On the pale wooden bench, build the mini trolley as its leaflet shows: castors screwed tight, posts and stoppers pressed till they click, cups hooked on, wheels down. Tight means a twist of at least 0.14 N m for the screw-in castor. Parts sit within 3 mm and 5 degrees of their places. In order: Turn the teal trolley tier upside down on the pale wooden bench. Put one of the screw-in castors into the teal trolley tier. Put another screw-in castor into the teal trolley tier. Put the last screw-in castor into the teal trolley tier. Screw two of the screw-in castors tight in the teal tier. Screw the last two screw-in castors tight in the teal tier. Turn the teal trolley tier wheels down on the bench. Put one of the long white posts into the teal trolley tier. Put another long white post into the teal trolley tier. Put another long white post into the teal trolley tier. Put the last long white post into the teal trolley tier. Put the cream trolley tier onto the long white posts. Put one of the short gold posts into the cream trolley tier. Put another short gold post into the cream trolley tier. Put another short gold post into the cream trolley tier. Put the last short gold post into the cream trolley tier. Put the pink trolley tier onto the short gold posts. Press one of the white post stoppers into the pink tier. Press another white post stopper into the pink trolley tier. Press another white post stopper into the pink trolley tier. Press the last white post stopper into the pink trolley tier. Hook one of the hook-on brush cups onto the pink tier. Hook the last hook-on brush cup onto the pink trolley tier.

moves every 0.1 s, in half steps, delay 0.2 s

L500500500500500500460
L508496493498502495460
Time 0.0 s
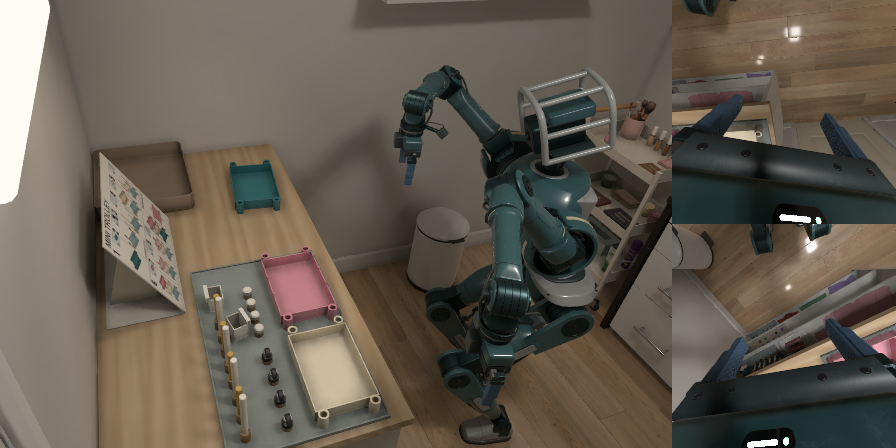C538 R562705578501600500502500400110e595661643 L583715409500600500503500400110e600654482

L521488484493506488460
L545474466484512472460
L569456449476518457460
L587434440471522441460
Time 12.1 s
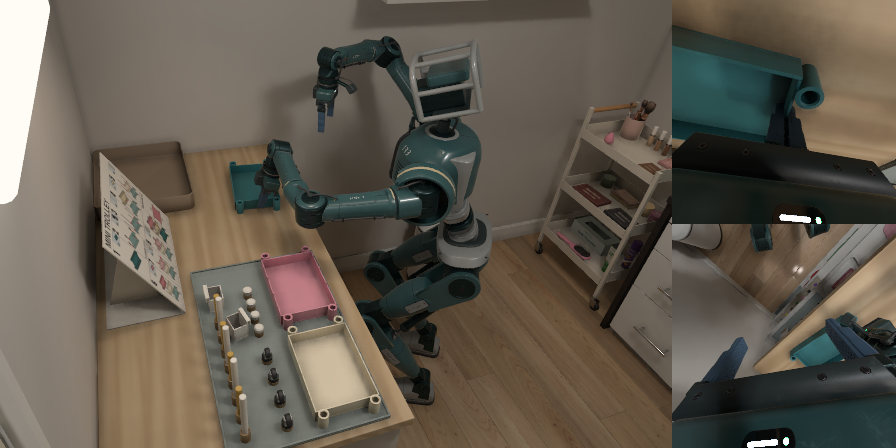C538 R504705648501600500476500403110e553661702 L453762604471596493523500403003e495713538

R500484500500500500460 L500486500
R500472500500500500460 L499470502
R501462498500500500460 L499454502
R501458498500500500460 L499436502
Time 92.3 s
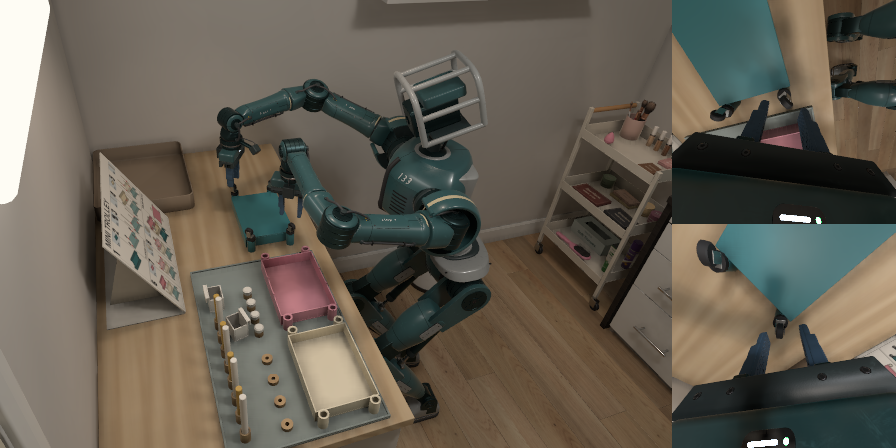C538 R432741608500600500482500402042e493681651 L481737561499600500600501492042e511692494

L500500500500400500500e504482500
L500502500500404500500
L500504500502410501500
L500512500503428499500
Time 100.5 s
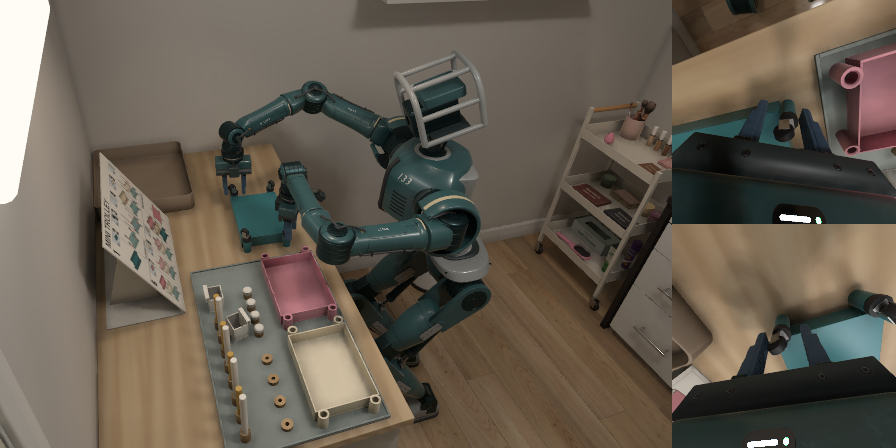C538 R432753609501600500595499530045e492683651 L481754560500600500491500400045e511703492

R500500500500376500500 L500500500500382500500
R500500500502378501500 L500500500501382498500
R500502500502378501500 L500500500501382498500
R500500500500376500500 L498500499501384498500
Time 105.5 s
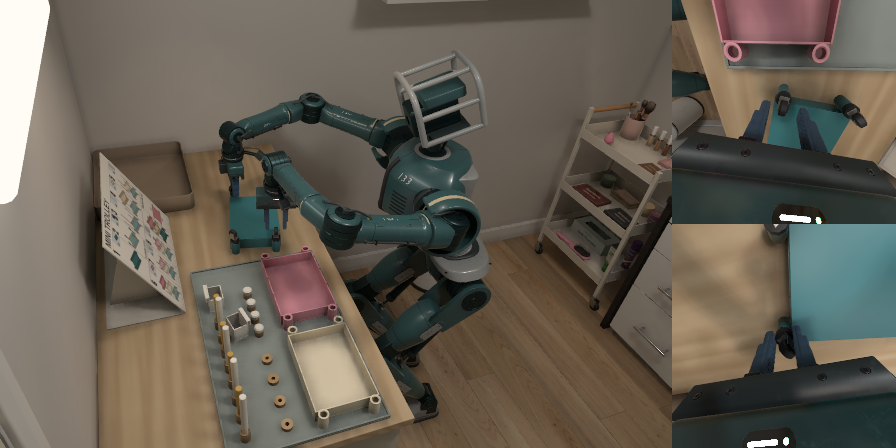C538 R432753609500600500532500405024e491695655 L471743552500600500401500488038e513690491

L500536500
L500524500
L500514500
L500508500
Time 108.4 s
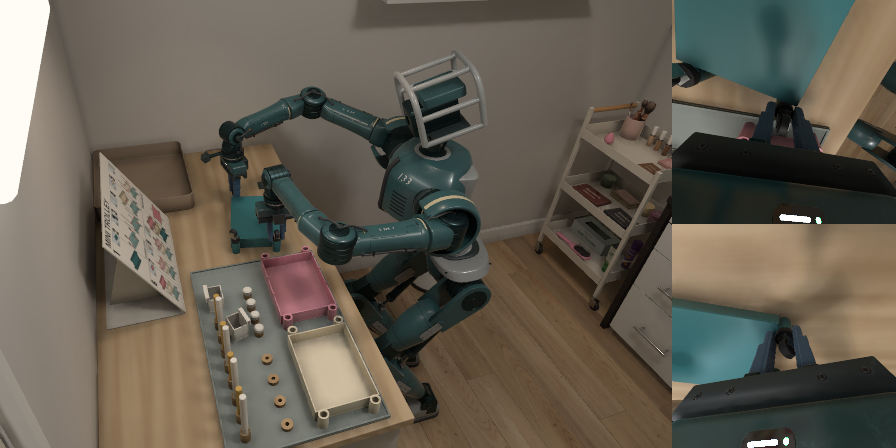C538 R432753609500600500459500591024e491689654 L471753552501600500598499521024e511701489

R500500496498622499500 L499502502501622503500
R502500496498622499500 L499502502501622503500
R502500496498620499500 L499500502501622503500
R503500495498622499500e503484490 L498500504501624503500
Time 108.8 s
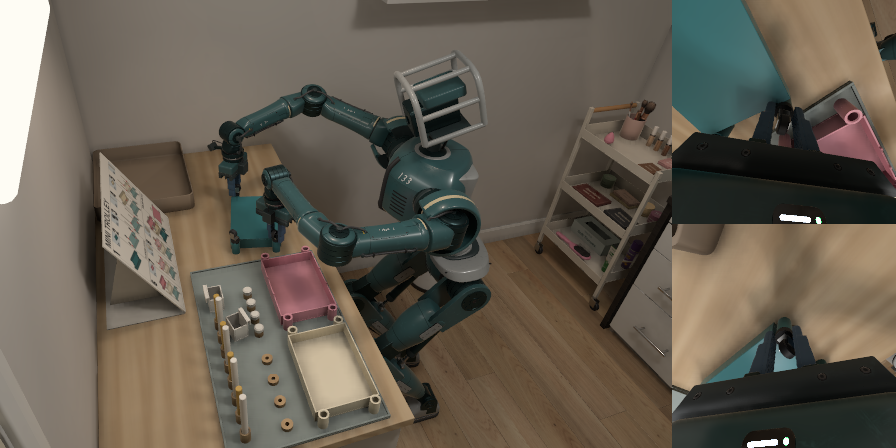C538 R432753609500600501542499591024e492687653 L471753552501600500579499439024e511702489

R501500494498620499500 L498500504501622503500
R501500494497622501500 L498500504503624504500
R502500496496622500500 L498500504503624504500e502494496
R502500496496622500500 L498500504503622504500
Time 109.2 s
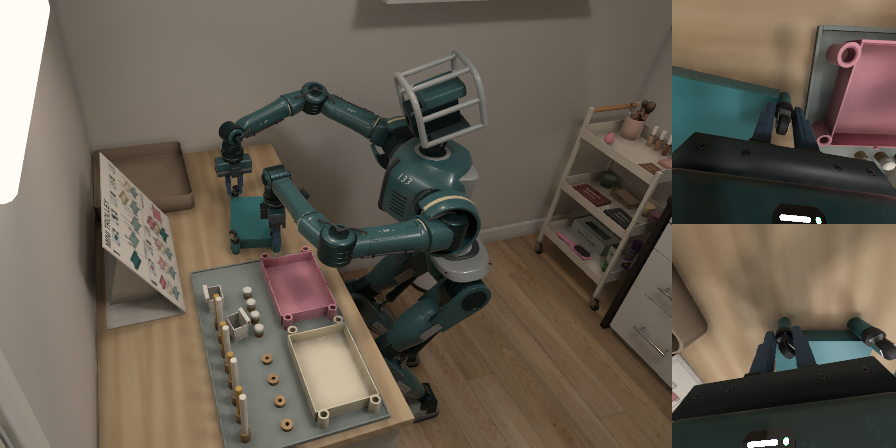C538 R432753609500600501597499526024e492684651 L471753552501600499503499400024e511703490

R502500496498614499500 L498500504501614503500
R500500496498574499500 L499500502501574503500
L499500502502530501500
R501500498
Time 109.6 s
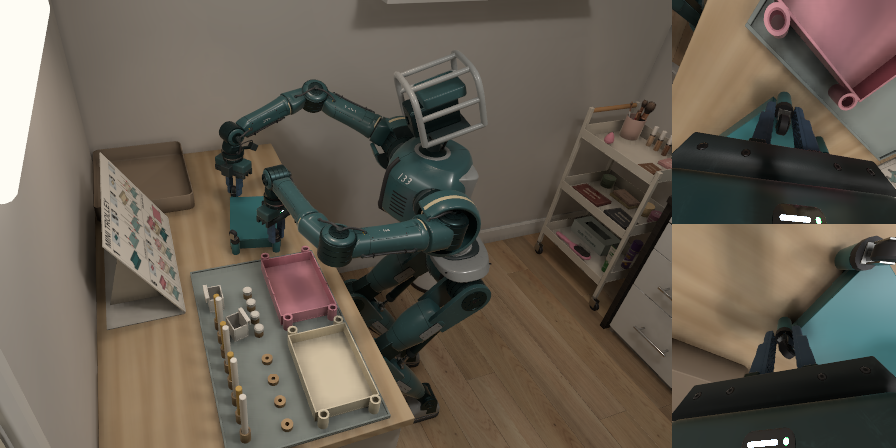C538 R432753609500600501585500447024e492682650 L471753552501600500429500430024e511702489

hold
R501500498498500499521 L499500502502498501520
hold
L499500502500500500500
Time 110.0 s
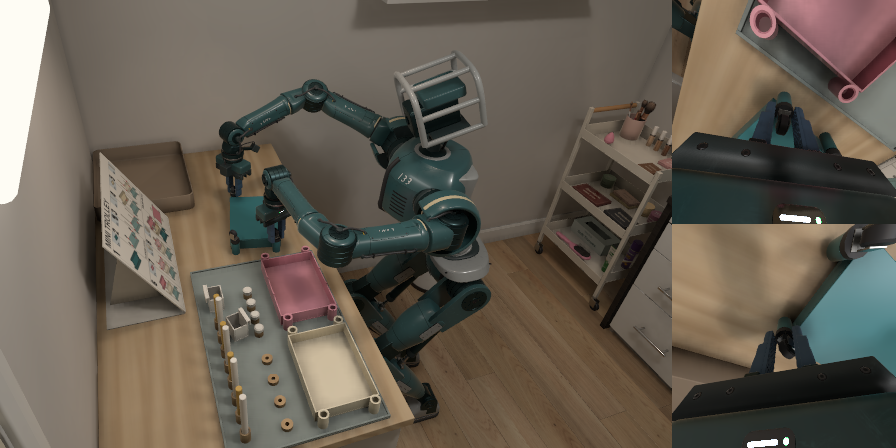C538 R432753609500600500582500443024e492681650 L471753552501600500425500434024e511703489

hold
hold
hold
R500500500500492500500 L500500500500490500500
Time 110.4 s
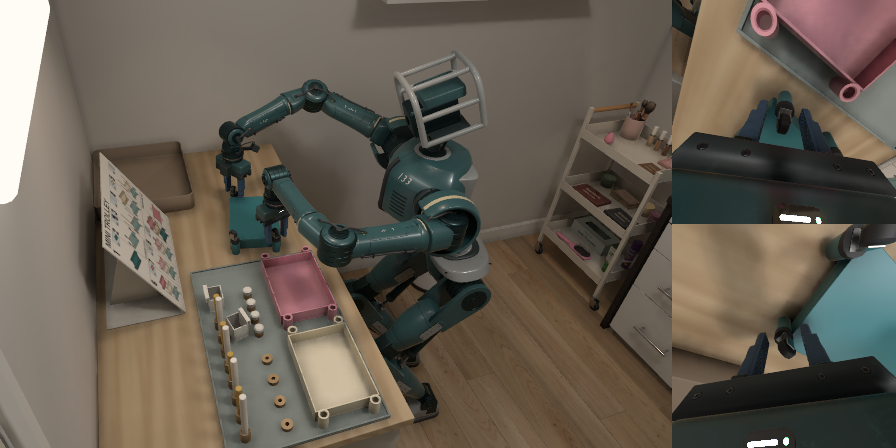C538 R432753609501600500582499443045e492682650 L471753552500600500425500434044e511703489

R499498497502454501500 L500500500500450500500
R497496496502414501500 L500500500500406500500
R497496496500392500500e497508501 L500500500501384498500
R500498500500386500500 L500500500501376498500
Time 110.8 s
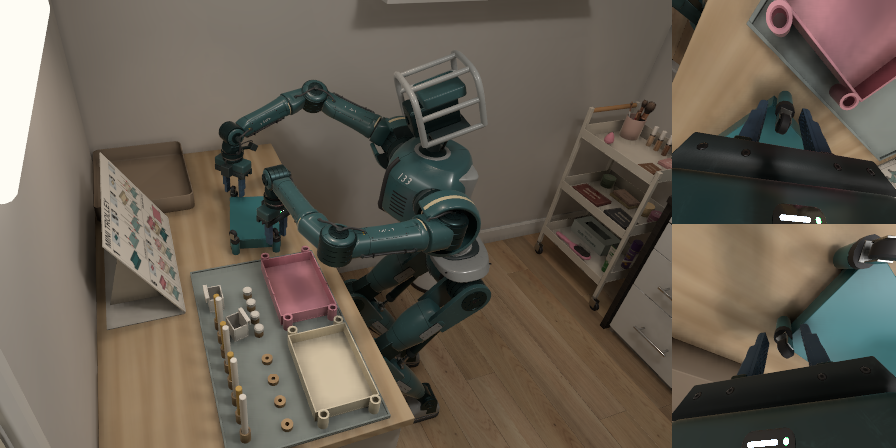C538 R432753608500600500592500461045e492682650 L471753552500600500442500419044e511703489

R500500500502386501500 L500500500501376498500
R500502500502386501500 L500500500501376498500
R500502500502386501500 L500502500501378498500
R500500500500386500500 L500502500501376498500
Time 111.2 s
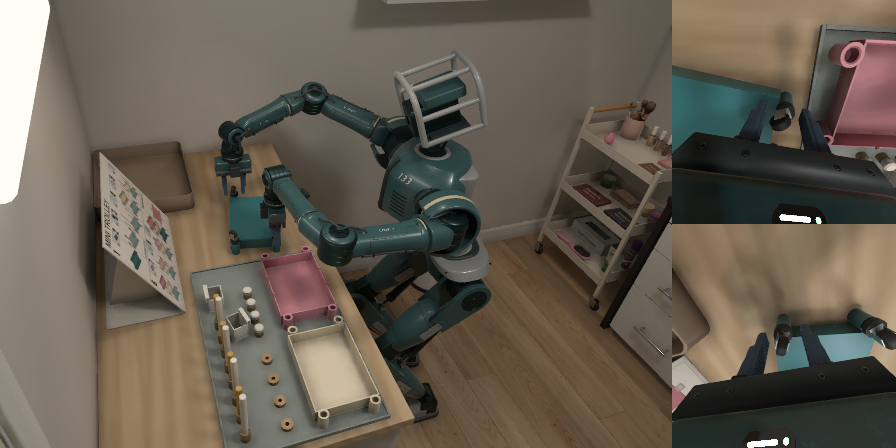C538 R432752608500600500592500540045e492684651 L471753552500600500525500403044e511702489

R500500500500386500500 L500500500501376498500
R500500500500386500500e499506502 L500500500501376498500
R500500500502386501500 L500500500501376498500
R500500500502386501500 L501500498501376498500
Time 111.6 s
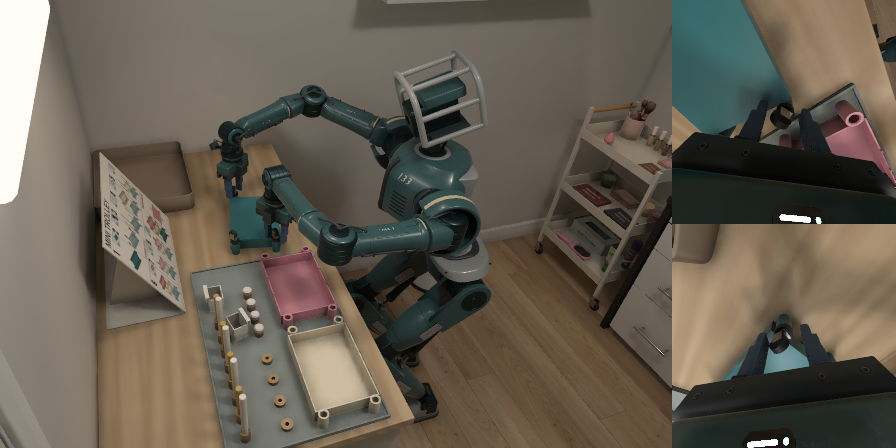C538 R432752608501600500534500594045e491687652 L471753552500600500591500458044e511702489

R500500500500386500500 L500500500501376498500
R500500500500386500500 L500500500501376498500
R500500500500386500500 L500500500501376498500
R500500500502386501500 L500498500501378498500e499490502
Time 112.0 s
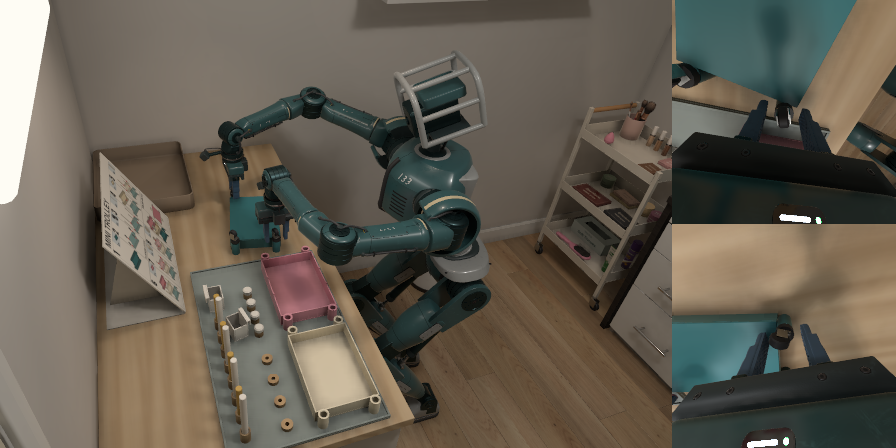C538 R432752608501600500455500589045e491689653 L471754552500600500590500544044e512701489

R500500500502386501500 L500500500501376498500
R500500500500386500500 L500500500501376498500
R500502500500386500500 L500502500501378498500
R500500500500394500500 L500498500499378497500
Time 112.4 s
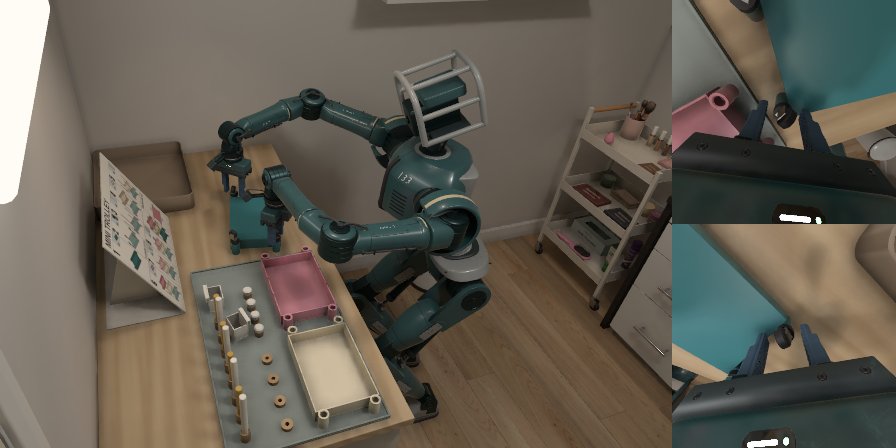C538 R432752608500600500404500528045e491690653 L471753552500600501523499597044e512699489

R500500500500430500500 L502500501499376497500
R500500500 L500500500501376498500e502486501
Re503494499 L500500500501376498500
L500498500501376498500
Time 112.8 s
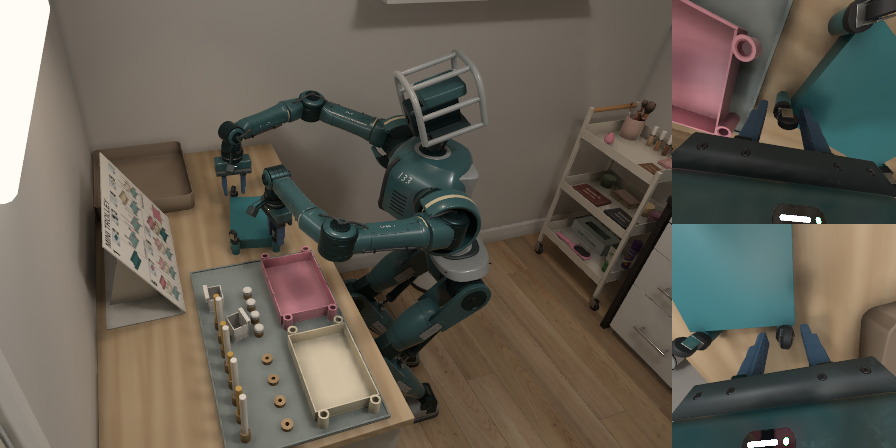C538 R432752608501600500405501468045e490693654 L471753552500600500440500580044e512699489

L500500500501376498500
R500500500500500500460 L500500500501386498460
R500500500500500500460 L500500500501426498460
R500500500500500500460 L500500500500470500462
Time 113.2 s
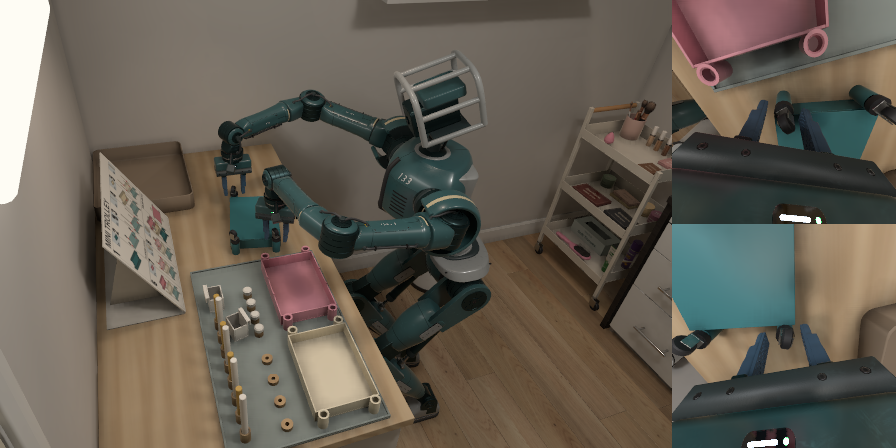C538 R432752608501600500405501468045e491692654 L471753552500600500400500504043e512696489

R500500500500500500465
hold
hold
hold
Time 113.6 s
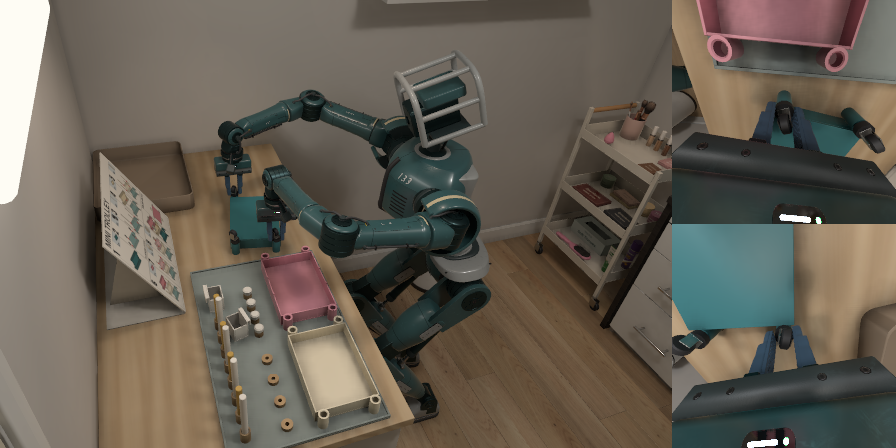C538 R432752608501600500405501468024e491692654 L471753552500600500402500481025e512695489

hold
R500502500500550500500 L500500500500550500500
R500502500500598500500 L500500500499600502500
R500502500500622500500 L500500500499624502500
R500502500498624499500 L500500500499624502500
R501502498498624499500e504486497 L499500502498624504500
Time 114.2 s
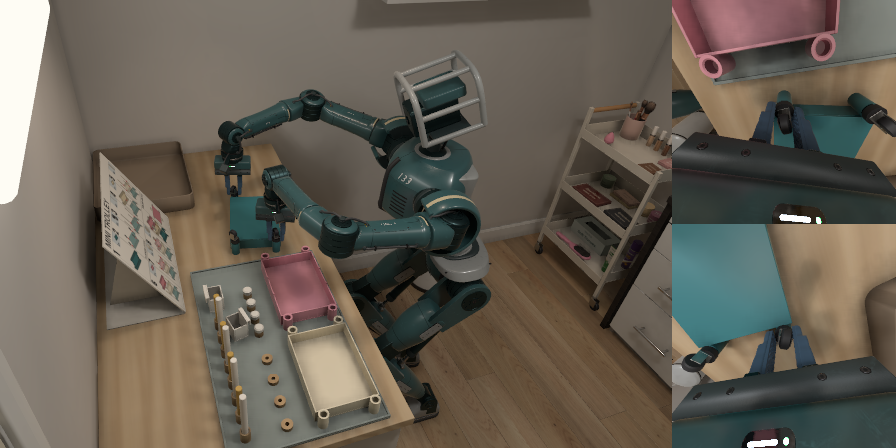C538 R432752608500600500400500501024e491691654 L471753552500600500401500515024e512696489

R501502498498624499500 L499500502500624504500
R501500498498624499500 L499500502501624503500
R501500498498624499500 L498500504501624503500
R502500496498626499500 L498500504501626503500
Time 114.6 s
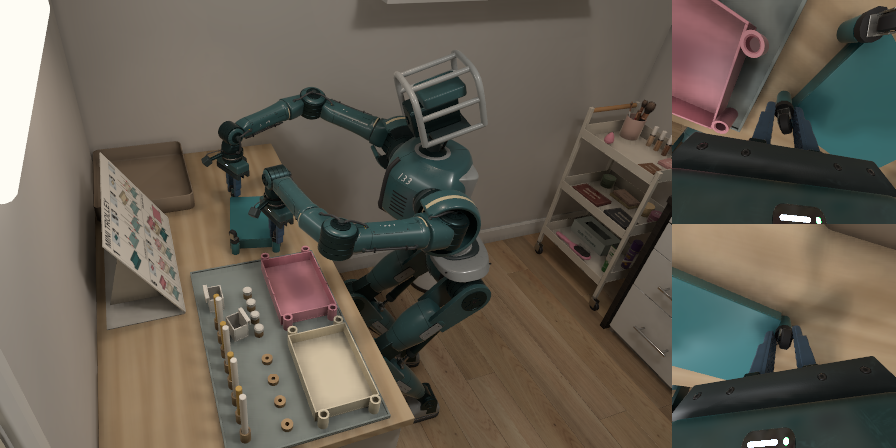C538 R432752608500600500437500578024e491689653 L471753552501600500449501586025e512698489

R502500496498624499500 L498500504501624503500
R502500496496624498500e503486495 L498500504503624504500
R503500495496620500500 L498500504503620504500
R501500494497600501500 L498500504501600503500
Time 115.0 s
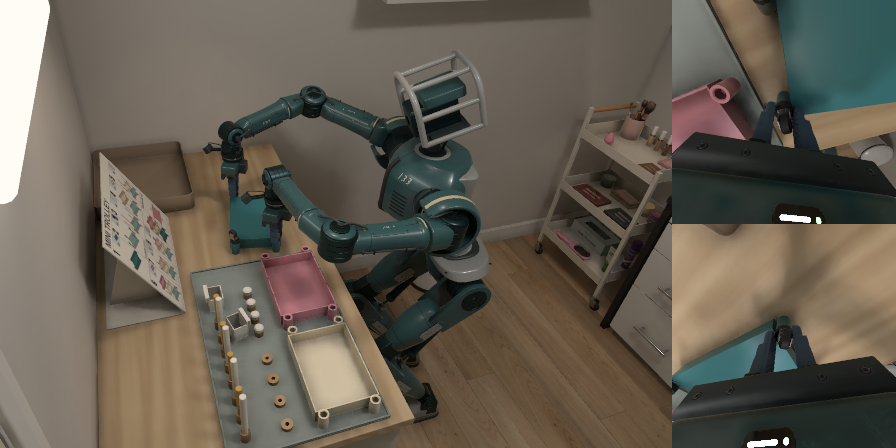C538 R432752609500600501522499598024e491688652 L471753552501600499535501594024e512700489

R501500494498576499500 L497500505502578501500
R501500494497562501500 L497500505502566501500
R503500495497560501500 L497500505501562503500
R503500495497560501500 L498500504501560503500
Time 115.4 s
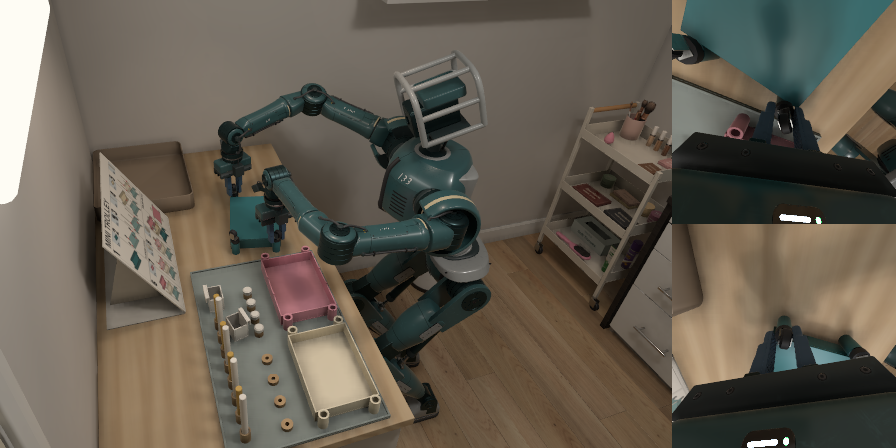C538 R432752609500600501581499559024e492685651 L471753552501600500588499547024e512701489

R503500495496562500500 L498500504501562503500
R501500494496560500500 L500500504501562503500
R501500494497560501500 L497500505501560503500
R500500496498560499500e502488492 L497500505501560503500
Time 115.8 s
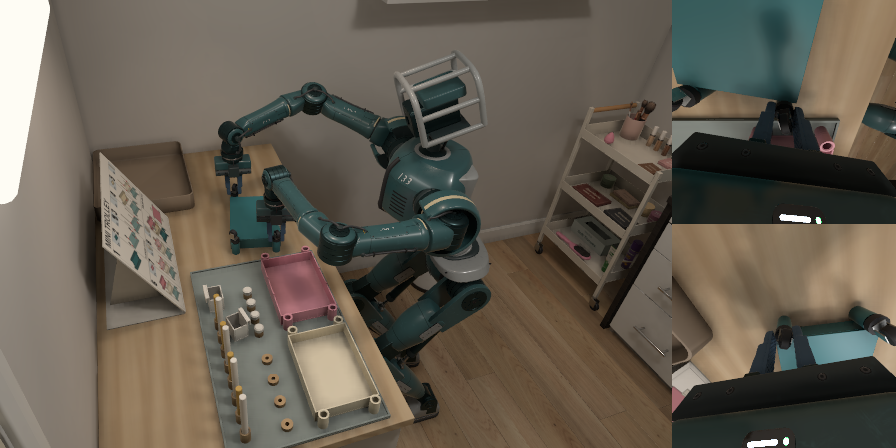C538 R432752609500600501598499519024e492684651 L471753552501600499600499505024e512701489

R502500496498560499500 L498500504502562501500
R502500496498560499500 L498500504504562502500
R502500496498558499500 L498500504503562504500
R500500496499550502500 L498500504501562503500
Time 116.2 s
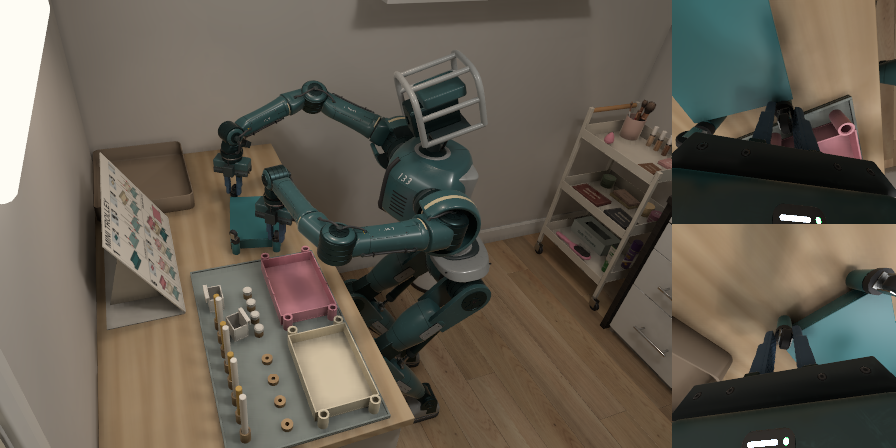C538 R432753609501600500597500476024e492682650 L471753552501600499592499462024e511702489

R500500500500494500500 L500500500500492500500
hold
hold
hold
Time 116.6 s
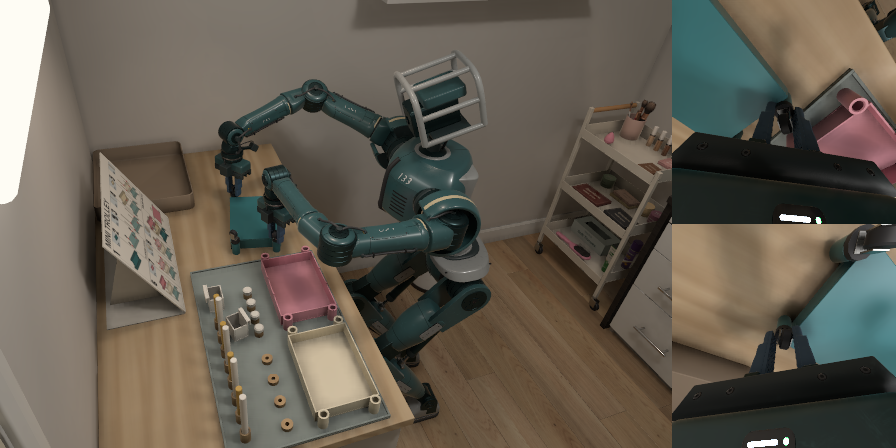C538 R432753609500600500587500452024e492682649 L471753552501600499578499438025e511702489

hold
R500500500500498500521
hold
hold
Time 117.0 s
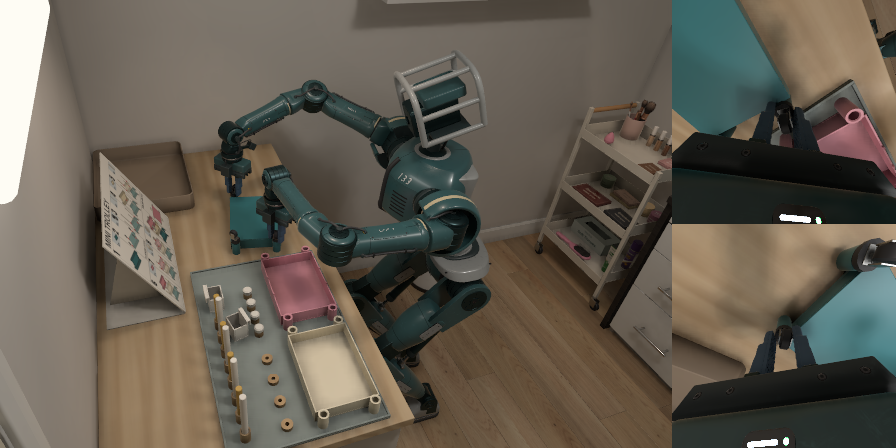C538 R432753609501600500591500458024e492682649 L471753552501600500584499445025e511702489

hold
R500500500500496500500
R500500500500458500500
R500500500500414500500
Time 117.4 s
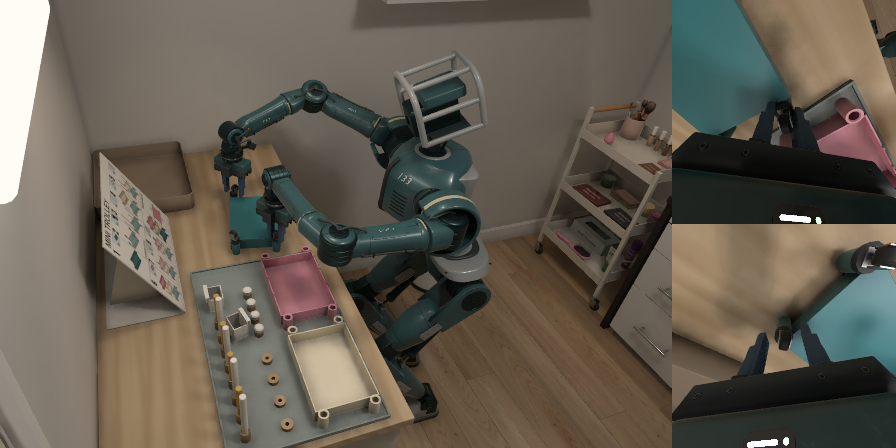C538 R432753609501600500591500459045e492682650 L471753552501600500584499446025e511702489

R500500500501388498500
R500500500500382500500
R500500500500382500500
R500500500502382501500
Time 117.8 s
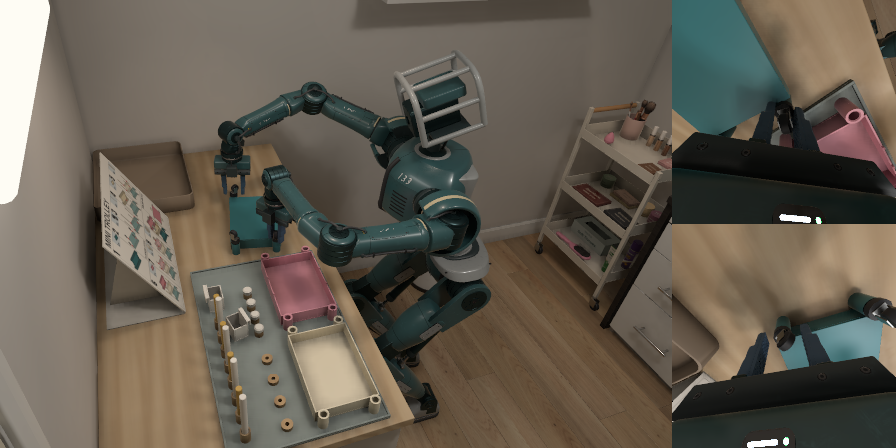C538 R432752609501600500598499518045e492684651 L471753552501600500584499446025e511702489

R500500500502382501500e499506502
R500502500500382500500
R500500500500382500500
R500500500500382500500
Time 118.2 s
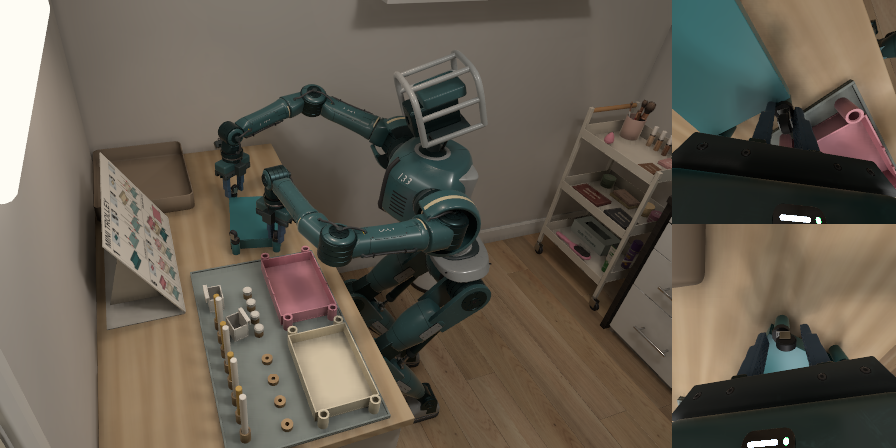C538 R432753609501600500552499586045e491686652 L471753552501600500584499446025e511702489

R500500500500382500500
R500500500502382501500
R500500500502382501500e499504502
R500500500500382500500
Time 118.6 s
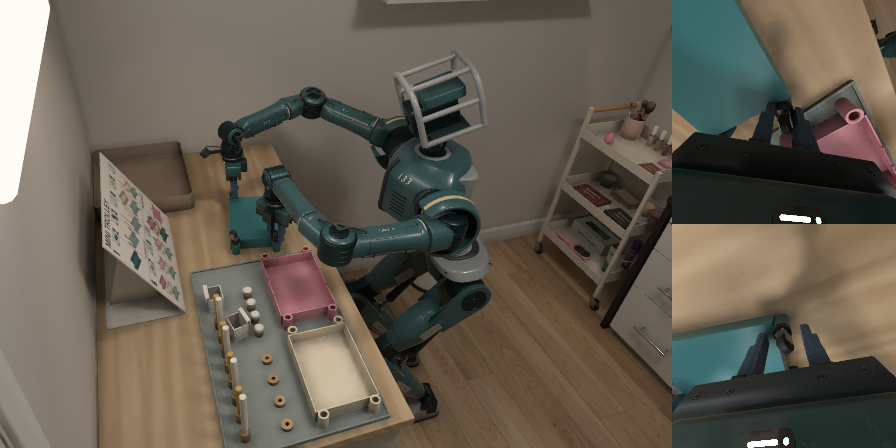C538 R432753609501600500470500595045e491689653 L471753552501600500584499446025e511702489

R500502500500382500500
R500502500500382500500
R500500500500382500500
R500500500501382498500
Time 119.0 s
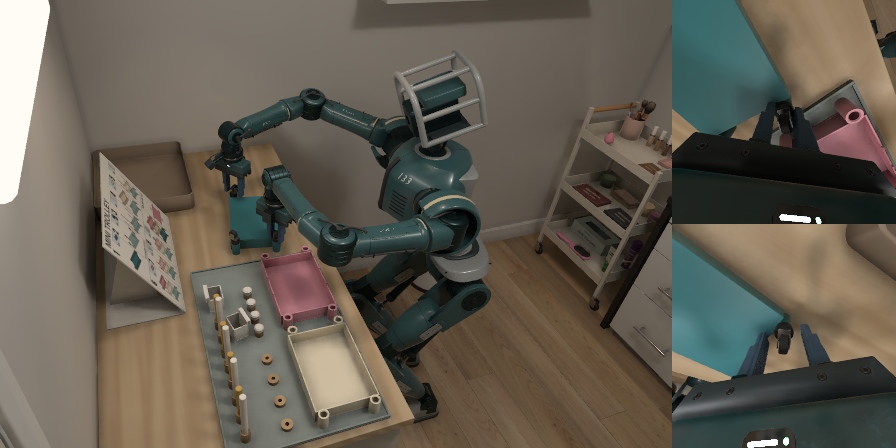C538 R432753609500600500409500541045e491691654 L471753552501600500584499446025e511702489

R500500500502382501500e498502499
R501500498500382500500
R500498500500382500500
R500500500500382500500
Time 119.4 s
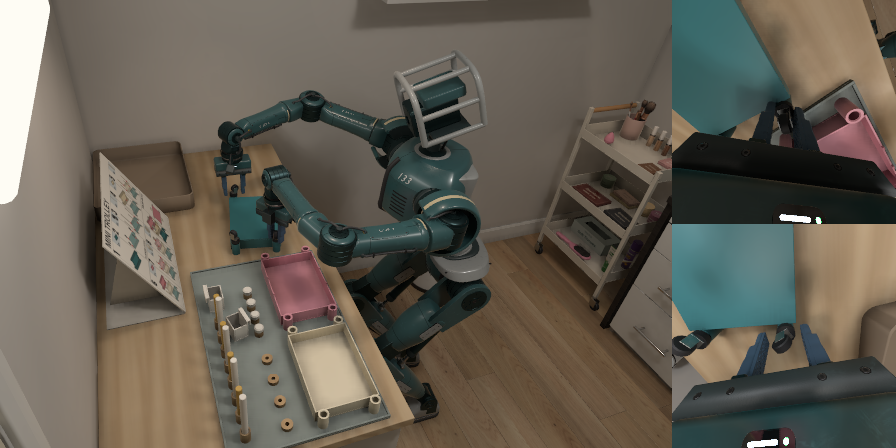C538 R432753609500600501409501459045e491692654 L471753552501600500584499446025e511702489

R500500500500382500500
R500502500500382500500
R499500502502382501500
R500500500502386501460e502500501
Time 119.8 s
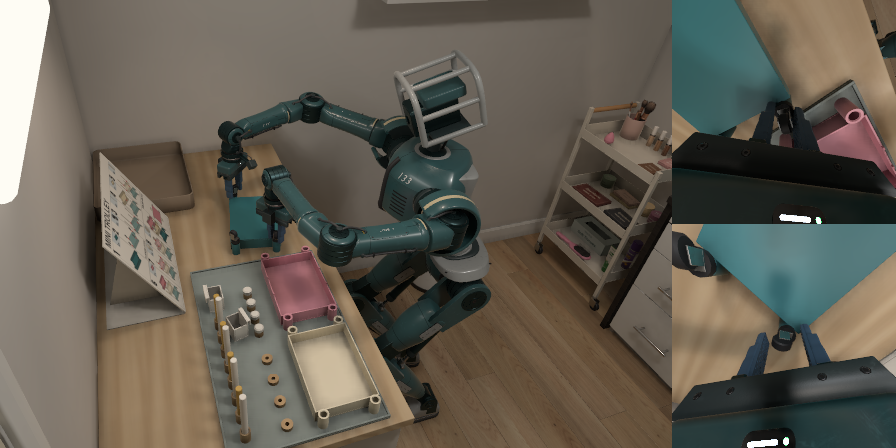C538 R432752609501600500470500404045e490694654 L471753552501600500584499446025e511702489

R500500500500424500460
R500500500500468500460
R500500500500494500465
hold
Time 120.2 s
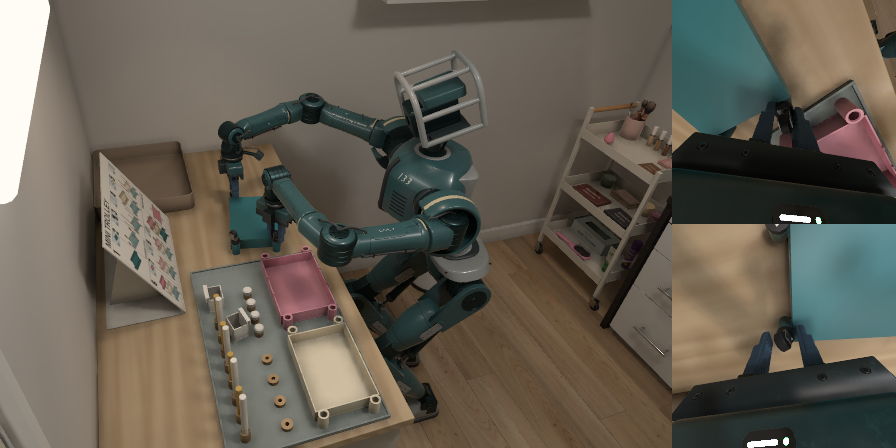C538 R432752609501600500535500406030e490695654 L471753552501600500584499446025e511702489

hold
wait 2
L501500498500520500500
L501500498500536500500
L500500500500530500500
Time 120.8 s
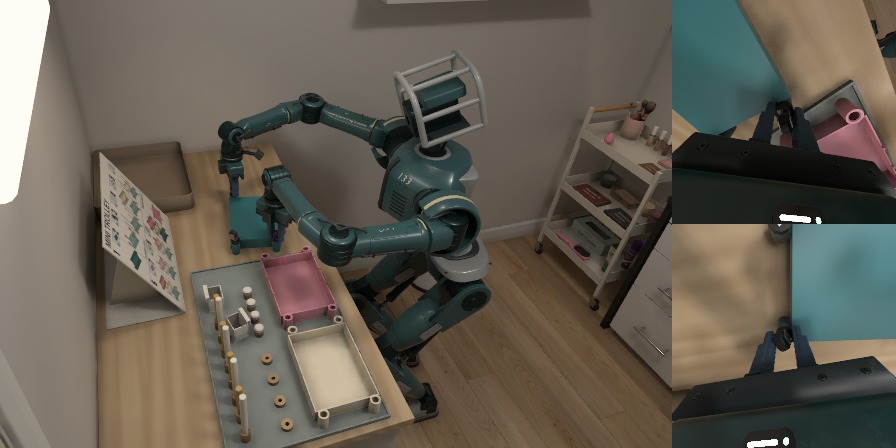C538 R432752608501600500536500407024e490695655 L471753552501600500584499446025e511702489

hold
hold
R499500502500550500500
R499500502500600500500
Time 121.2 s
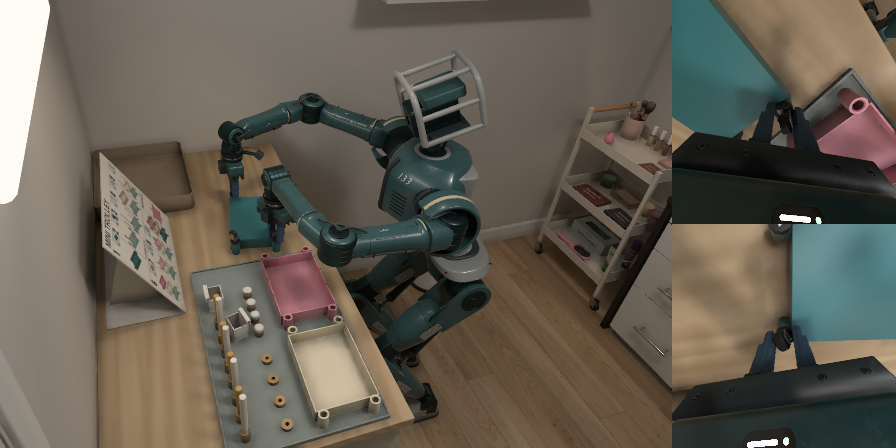C538 R432752608501600500535500406024e490695655 L471753552501600500574499433025e511702489

R499500502500624500500
R499500502500626500500
R496500503500626500500e502486496
R496500503500626500500
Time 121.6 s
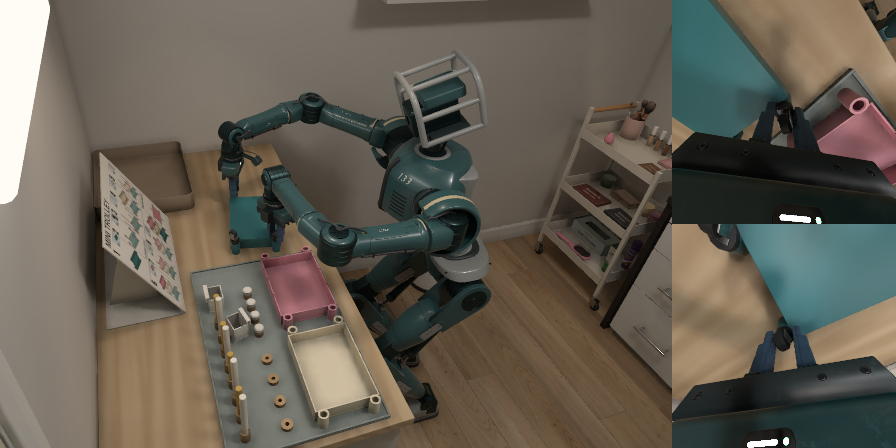C538 R432752608501600500481500402024e490694654 L471753552501600500574499433025e511702489

R496500503500626500500
R498500504502626501500
R498500504502626501500
R498500504502626501500
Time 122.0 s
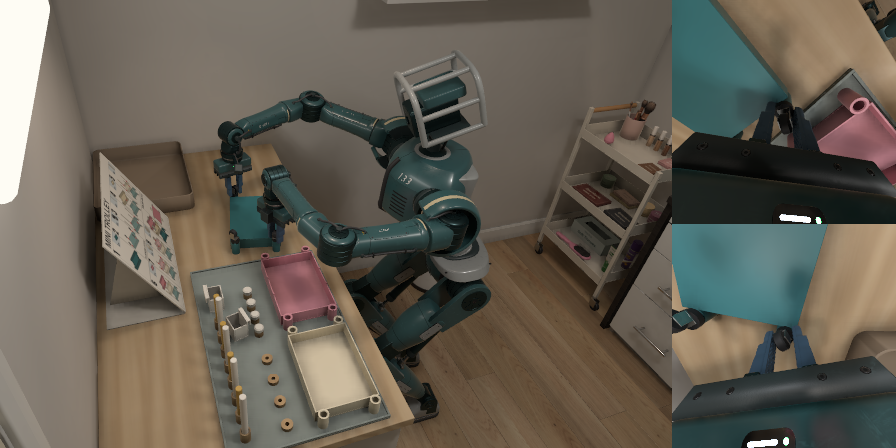C538 R432753608501600500412501453024e491692654 L471753552501600500574499432025e511702490

R498500504500626500500
R499500502500626500500e502486496
R499500502500626500500
R500500500500622500500
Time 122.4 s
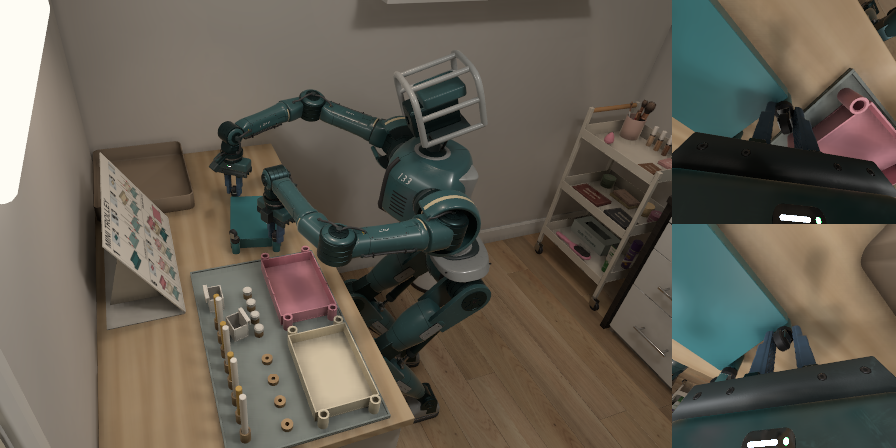C538 R432753609501600500408501539024e491691654 L471753552501600500573499432025e511702490

R500500500500600500500
R500500500500578500500
R500500500500564500500
R501500498500562500500
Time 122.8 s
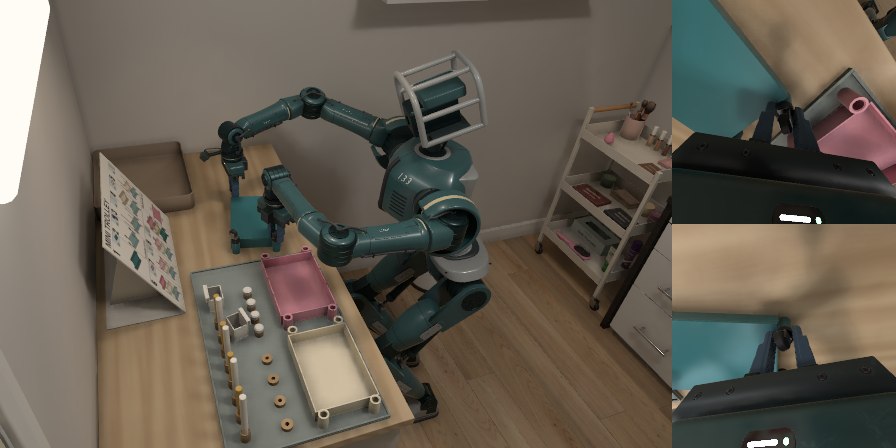C538 R432753609501600500466500594024e491689653 L471753552501600500573499432025e511702489

R501500498500562500500
R501500498500560500500e501488494
R501500498500560500500 L500500500
R501500498500560500500
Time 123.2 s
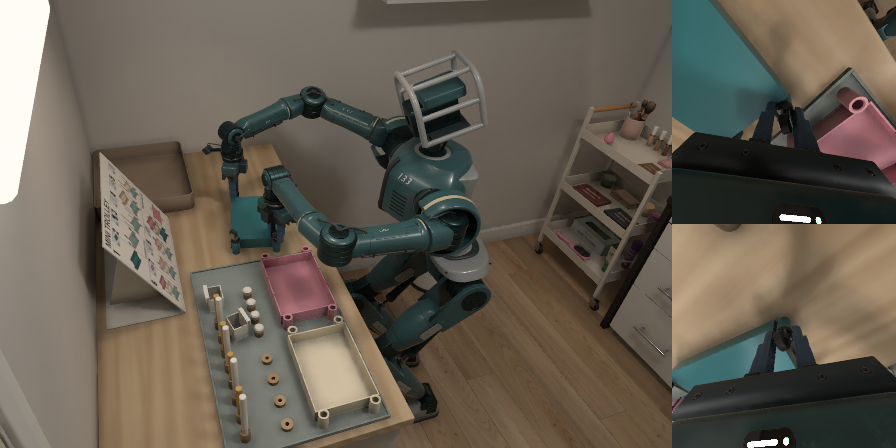C538 R432753609501600500512499599024e491688653 L471753552501600500573499432025e511702489

R501500498498562499500
R501500498498562499500
R501500498500562500500
R500500500500496500500 L500500500
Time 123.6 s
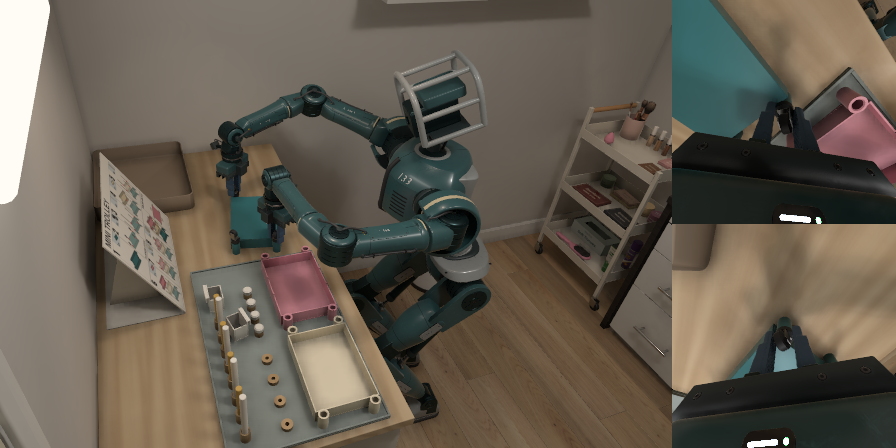C538 R432753609501600501552499585024e491687652 L471753552501600500573499432025e511702489

hold
hold
hold
R500500500500498500500
